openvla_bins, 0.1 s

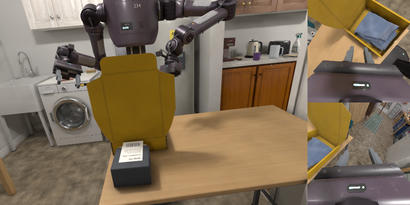R -351 -81 712, 36 70 -62, -77 -15 -62, 62. L 59 -60 806, -19 97 -12, -59 -2 81, 31. Base. Camera 436, -8 -93 -35

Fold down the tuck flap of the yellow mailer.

136 123 123 123 117 132 145 131 125 122 125 124 135 80 128 128 128
